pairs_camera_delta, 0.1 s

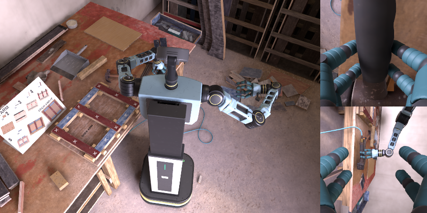R 500 -106 1715, -97 1 25, -20 -60 -78, 64, tips 18 -40 131, 19 40 131, -19 40 131, -19 -40 131. L 0 -257 2085, 15 55 82, -95 -16 28, 32, tips 19 25 130, 19 -23 130, -19 -22 130, -19 25 130. Base. Camera 2382, -1 -59 -81

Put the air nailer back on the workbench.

R: position x=+0 y=+1 z=-1 rotation rx=+0.0 ry=+0.0 rz=+0.0 grip=-1 thumb thumb_x=+0 thumb_y=+1 thumb_z=+0 index index_x=+0 index_y=+0 index_z=+0 middle middle_x=+0 middle_y=+0 middle_z=+0 ring ring_x=+0 ring_y=+0 ring_z=+0 | L: position x=-1 y=+8 z=+10 rotation rx=+1.0 ry=-0.4 rz=+0.2 grip=-15 thumb thumb_x=+0 thumb_y=-34 thumb_z=-16 index index_x=+0 index_y=+45 index_z=-27 middle middle_x=+0 middle_y=+46 middle_z=-35 ring ring_x=+0 ring_y=-49 ring_z=-35 | base forward=+0 left=+0 turn_left=+0.0
